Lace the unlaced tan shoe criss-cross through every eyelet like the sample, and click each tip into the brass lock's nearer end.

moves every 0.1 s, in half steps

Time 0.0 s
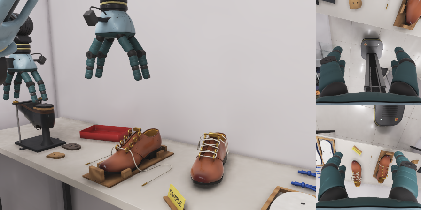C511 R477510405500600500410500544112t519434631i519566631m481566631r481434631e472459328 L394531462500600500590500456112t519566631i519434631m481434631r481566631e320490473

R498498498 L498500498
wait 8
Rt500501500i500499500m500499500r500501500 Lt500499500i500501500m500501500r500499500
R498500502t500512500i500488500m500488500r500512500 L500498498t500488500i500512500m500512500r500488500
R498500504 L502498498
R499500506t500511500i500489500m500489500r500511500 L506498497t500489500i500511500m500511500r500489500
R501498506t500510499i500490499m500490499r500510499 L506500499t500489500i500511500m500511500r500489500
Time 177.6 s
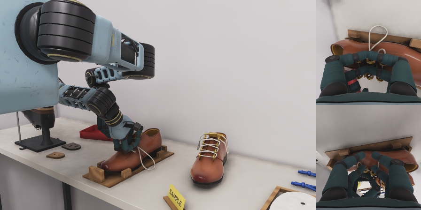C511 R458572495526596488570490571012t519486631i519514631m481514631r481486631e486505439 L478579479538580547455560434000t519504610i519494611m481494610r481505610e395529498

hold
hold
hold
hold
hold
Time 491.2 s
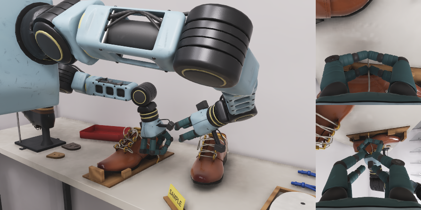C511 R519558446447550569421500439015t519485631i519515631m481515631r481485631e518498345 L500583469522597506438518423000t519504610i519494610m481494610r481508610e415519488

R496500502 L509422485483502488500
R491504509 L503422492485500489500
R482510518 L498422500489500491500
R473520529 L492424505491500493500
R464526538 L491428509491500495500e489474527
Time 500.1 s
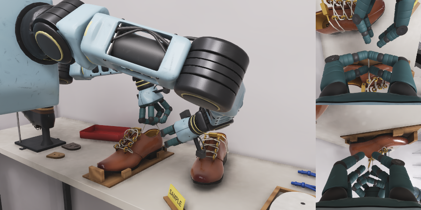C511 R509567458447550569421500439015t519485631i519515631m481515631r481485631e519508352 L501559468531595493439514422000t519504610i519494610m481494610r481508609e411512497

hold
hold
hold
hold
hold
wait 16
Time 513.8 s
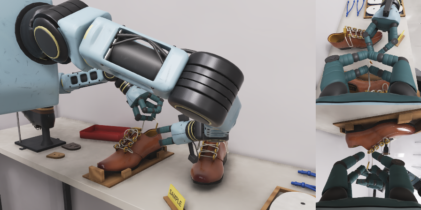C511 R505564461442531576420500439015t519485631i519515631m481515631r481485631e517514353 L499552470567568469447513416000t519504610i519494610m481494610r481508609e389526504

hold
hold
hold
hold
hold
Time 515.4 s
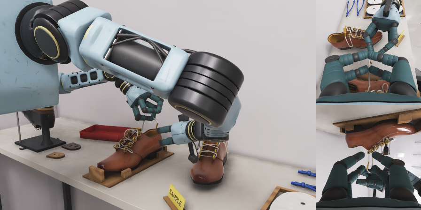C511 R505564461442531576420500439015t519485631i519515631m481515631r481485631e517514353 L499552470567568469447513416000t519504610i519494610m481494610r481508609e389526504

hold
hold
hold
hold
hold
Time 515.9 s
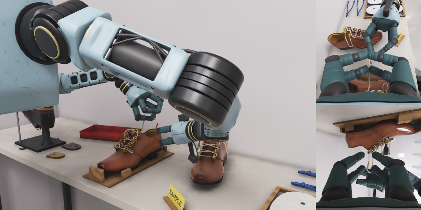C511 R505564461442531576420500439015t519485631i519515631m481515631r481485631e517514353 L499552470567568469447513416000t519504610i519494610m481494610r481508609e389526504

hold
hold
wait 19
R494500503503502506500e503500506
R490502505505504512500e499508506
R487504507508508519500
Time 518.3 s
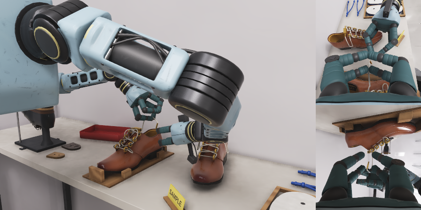C511 R504565461442528576420498440015t519485631i519515631m481515631r481485631e518514353 L499552470567568469447513416000t519504610i519494610m481494610r481508609e389526504

R483504510509510527500
R479506512511512531500
R477506514512514535500
R477506514512514535500
R479506514514514535500
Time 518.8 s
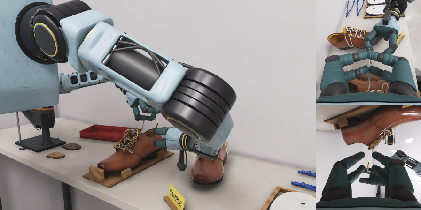C511 R501565464444511582417485446015t519485631i519515631m481515631r481485631e515521354 L499552470567568469447513416000t519504610i519494610m481494610r481508609e389526504

R479504514511512529500
R481504514508510523500
R484502516506508516500
R485500516
R487498513
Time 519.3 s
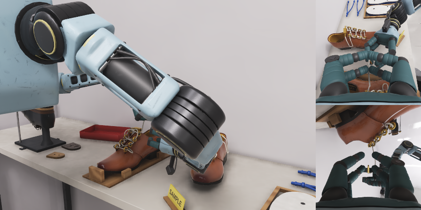C511 R498566467449497586417475450015t519485631i519515631m481515631r481485631e511527356 L499552470567568469447513416000t519504610i519494610m481494610r481508609e389526504

R491498511
R493498507
hold
hold
hold
hold
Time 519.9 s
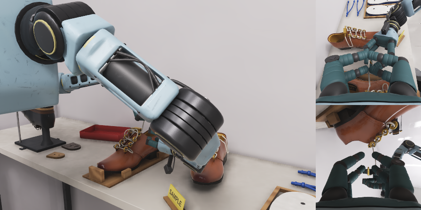C511 R497566468449497586417475450015t519485631i519515631m481515631r481485631e511528357 L499552470567568469447513416000t519504610i519494610m481494610r481508609e389526504

hold
hold
hold
hold
hold
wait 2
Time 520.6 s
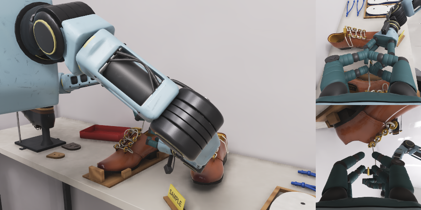C511 R497566468449497586417475450015t519485631i519515631m481515631r481485631e511528357 L499552470567568469447513416000t519504610i519494610m481494610r481508609e389526504

hold
hold
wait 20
Rt500505500i500496500m500495500r500505500
hold
Rt500505500i500496500m500495500
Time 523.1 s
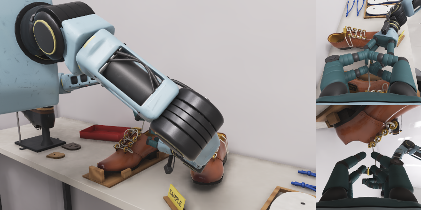C511 R497566468449497586417475450008t519489631i519513631m481512631r481488631e511528357 L499552470567568469447513416000t519504610i519494610m481494610r481508609e389526504

R498498498t500505500i500496500m500495500r500505500
Rt500505500i500496500m500495500r500505500
Rt500505500i500496500m500495500r500505500
Rt500504500i500496500m500499500r500501500
Ri500496501r500500499
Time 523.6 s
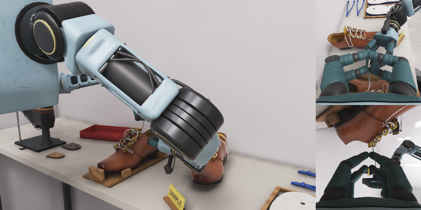C511 R497566468449497586417475450000t519494632i519509631m481509632r481491632e511528357 L499552470567568469447513416000t519504610i519494610m481494610r481508609e389526504

Rt500502499i500498499m500496498r500504498
Rt500503498i500495497m500492497r500507497
hold
Rt500504499i500495498r500507498
Rt500504499
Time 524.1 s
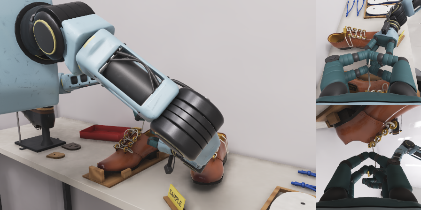C511 R497566468449497586417475450000t519495631i519508631m481506631r481494631e511528357 L499552470567568469447513416000t519504610i519494610m481494610r481508609e389526504

hold
hold
hold
Rm500498499r500502499
Rm500499499r500501499
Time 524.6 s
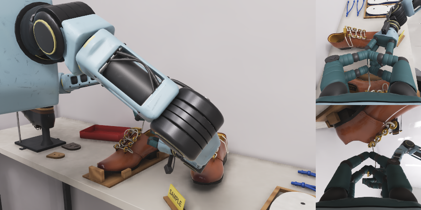C511 R497566468449497586417475450000t519496631i519508631m481504630r481495630e511528357 L499552470567568469447513416000t519504610i519494610m481494610r481508609e389526504

hold
Rm500500499r500500499
Ri500495498
Rm500500499r500500499
Rt500502498m500500499r500500499
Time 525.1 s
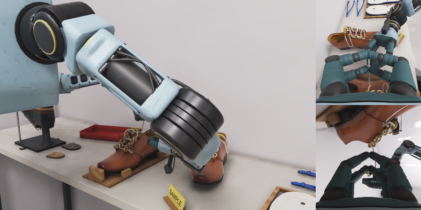C511 R497566468449497586417475450000t519496631i519508631m481506630r481494630e511528357 L499552470567568469447513416000t519504610i519494610m481494610r481508609e389526504

Rm500500499r500500499
Ri500496498m500500499r500500499
Ri500496498
hold
hold
hold
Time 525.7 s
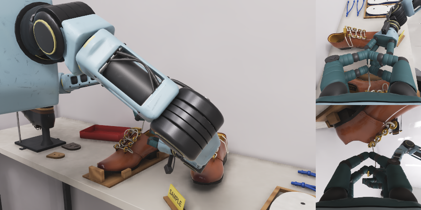C511 R497566468449497586417475450000t519495630i519508630m481506629r481493629e511528357 L499552470567568469447513416000t519504610i519494610m481494610r481508609e389526504

hold
hold
hold
hold
Rt500502499
Ri500497498
hold
hold
Ri500497499
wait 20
Ri500496499
hold
hold
hold
hold
hold
hold
hold
hold
hold
hold
hold
hold
hold
hold
Ri500497498
hold
hold
Rt500501499i500498499m500502500r500498500
Rt500496500i500502500m500507501r500493501
Rt500491501i500507501m500512502r500489502
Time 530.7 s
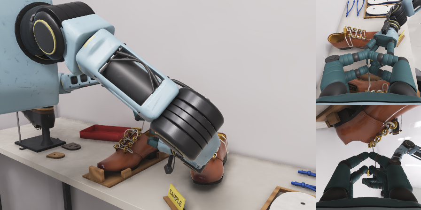C511 R497566468449497586417475450000t519493630i519509630m481510629r481490630e511528357 L499552470567568469447513416000t519504610i519494610m481494610r481508609e389526504

Rt500490501i500507501r500490502
Rm500506501r500494501
Rt500497500r500498500
Ri500501500m500499500
Rr500501500
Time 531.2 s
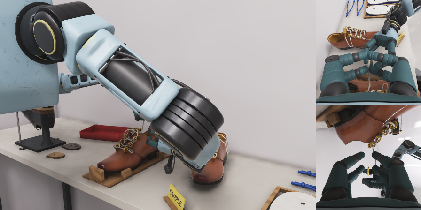C511 R497566468449497586417475450014t519485631i519515631m481517631r481483631e511528357 L499552470567568469447513416000t519504610i519494610m481494610r481508609e389526504

Rt500501500r500502500
Ri500499500m500499500
Rm500499500
hold
Rm500499500r500501500
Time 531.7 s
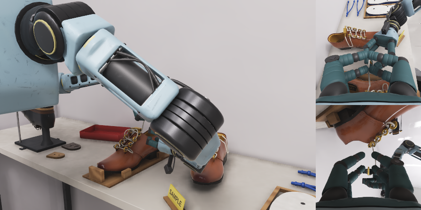C511 R497566468449497586417475450012t519486631i519514631m481516631r481485631e511528357 L499552470567568469447513416000t519504610i519494610m481494610r481508609e389526504

hold
Rm500499500
hold
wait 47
R498498498t500505500i500495500m500496500r500504500
hold
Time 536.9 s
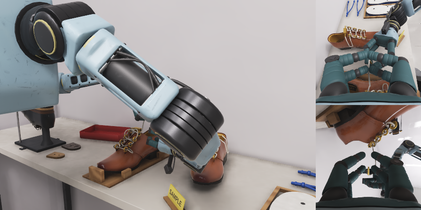C511 R497566468449497586417475450009t519488631i519513631m481513631r481487631e511528357 L499552470567568469447513416000t519504610i519494610m481494610r481508609e389526504

R498498496t500505500i500495500
Rt500505500i500495500m500496500r500504500
R498498498t500505500i500495500m500496500r500504500
Rt500505500i500495500r500504500
Rt500503500m500496500r500504500
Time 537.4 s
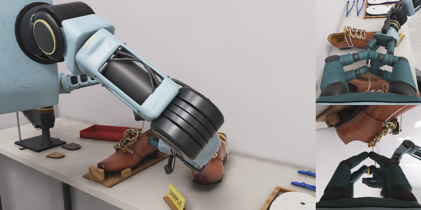C511 R497566468449497586417475450000t519494632i519507632m481509631r481491631e511528356 L499552470567568469447513416000t519504610i519494610m481494610r481508609e389526504

Rt500503499i500496498m500497499r500503499
Rt500503498i500494497m500496498r500504498
hold
hold
hold
hold
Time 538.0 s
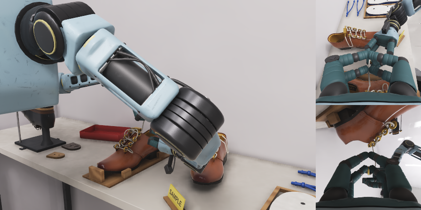C511 R497566468449497586417475450000t519494631i519507631m481509631r481492631e511528356 L499552470567568469447513416000t519504610i519494610m481494610r481508609e389526504

hold
hold
hold
Rt500502499i500496498
hold
hold
hold
Ri500496498
hold
hold
hold
hold
hold
hold
hold
hold
Ri500497498
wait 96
Lt500492493i500513489m500512490r500488491
Lt500498496i500507493m500506494r500494494
Lt500506498i500497497m500497497r500502498
Lt500510500i500492499m500492499r500506500
Lm500492500
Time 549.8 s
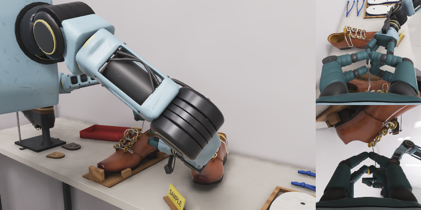C511 R497566468449497586417475450000t519494631i519507631m481509631r481492631e511528356 L499552470567568469447513416004t519510609i519490608m481490608r481511608e389526504

Lm500493501r500506501
Lt500502500m500497500r500503500
Lr500501500
Lm500501500
hold
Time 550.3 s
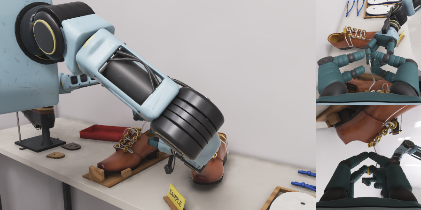C511 R497566468449497586417475450000t519494631i519507631m481509631r481492631e511528356 L499552470567568469447513416012t519514609i519486609m481486609r481515609e389526504

L496496500
L492494501
L486488503
L481484506502500500500
R498496498498498496500 L476484502509498505500
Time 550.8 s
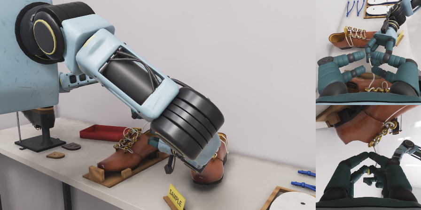C511 R497566468449497586417475450000t519494631i519507631m481509631r481492631e511528356 L498550470567568469447514416012t519514609i519486609m481486609r481514609e387525505

R504494498488494485500 L471490493522494516500
R511492493477488472500 L470498479537492526500
R521488490465484455500 L467504469552488537500e566452497
R527484487458480444500 L466510463563486542500e587444485
R531480487453480436500 L464516463567484545500e603440469
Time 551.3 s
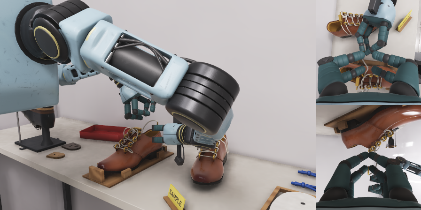C511 R500565466444526579417486446000t519494631i519507631m481509631r481492631e517518356 L491552466551586496448527419012t519514609i519486609m481486609r481514609e395519505

R531478489449478435500t500502499 L462522462569482545500e609450449
R531476491449480433500 L460532460571482547500e611460428
R531476491449480433500 L462538460567484543500e604472415
R531476493449480431500 L466538465558486538500
R532476495447480431500 L473528473545490530500
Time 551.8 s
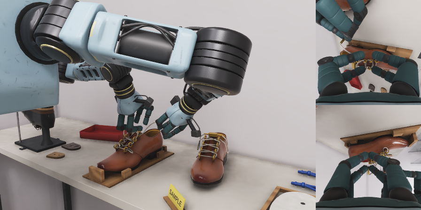C511 R506561464456573553424501435000t519494631i519507631m481509631r481492631e523504360 L484559460523589540446546430012t519514609i519486609m481486609r481514609e415512493

R530476497447480429500 L482516484
R526474499447480429500
R522474502449478431500
R518474502449478431500
R516476502449478431500
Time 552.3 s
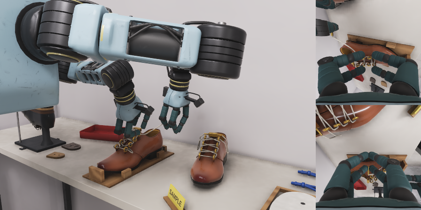C511 R512558463492598518437509423000t519494631i519507631m481509631r481492631e526500375 L483560459517586547444548433012t519514609i519486609m481486609r481514609e419511487

R516476500449480435500
R516478498456482444500
R516480496466484457500
R518482494479480474500
R514486501487466489500
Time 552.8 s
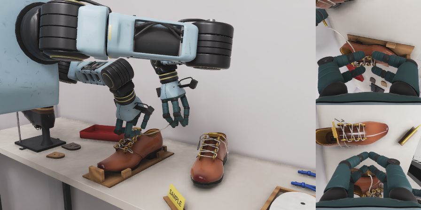C511 R517554462523597495451507413000t519494631i519507631m481509631r481492631e526497391 L483560459517586547444548432012t519514609i519486609m481486609r481514609e420511487

R506490518492436503500
R495494535491408509500
R487496550491388513500
R482498558491378513500
R476498561491374513500e493492531
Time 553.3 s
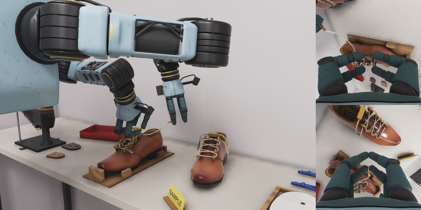C511 R516553470517598502515500401000t519494631i519507631m481509631r481492631e525496394 L483560458517586547444548432012t519514609i519486609m481486609r481514609e419511487

R472500559493372513500t500501499
R467500556493372513500
R463502550493372513500
R456508543493372509500t500502499
R449512533495370507500
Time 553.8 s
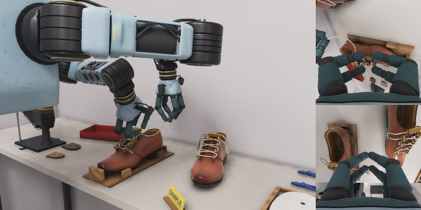C511 R509554480504600506586499449000t519494630i519507630m481508631r481492631e523495402 L483560458517586547444548432012t519514609i519486609m481486609r481514609e420511487

R444516526496370504500
R442516520496370504500
R439516516496370504500
R439516514496376504500
R437516514496392504500
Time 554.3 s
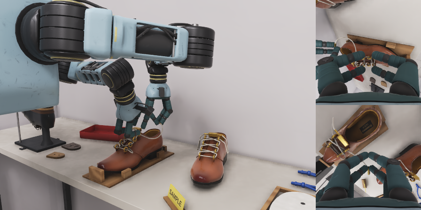C511 R498558485497600503594502535000t519494630i519507630m481508631r481492631e520497408 L483560458517586547444548432012t519514609i519486609m481486609r481514609e420511487

R431514515498410504500 L500498504
R427512517500432502500 L507498513504500498500
R429510517500450502500 L517496526506500495500
R437508516500464502500 L529494545509500493500
R451506513500474500500 L538490558511500491500
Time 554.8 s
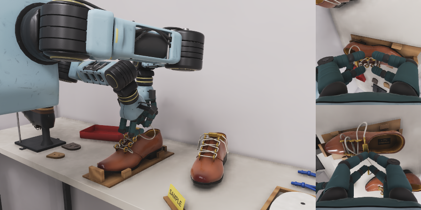C511 R485560488494600501571504570000t519494630i519507630m481508631r481492631e515499416 L486560463519584550445552434012t519514609i519486609m481486609r481514609e420510487

L545490566513500489500
L543494566513500489500e499482510
L536504559511500489500e497486510
R496498498 L527512548
L516516535
